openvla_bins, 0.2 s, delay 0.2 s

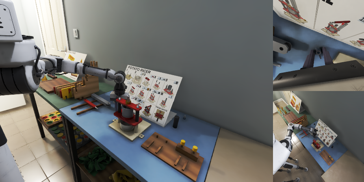R -111 124 835, -6 92 39, 100 9 -4, 28. Base. Camera 456, 6 -92 -38

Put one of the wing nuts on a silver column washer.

128 128 128 128 128 128 0 128 128 128
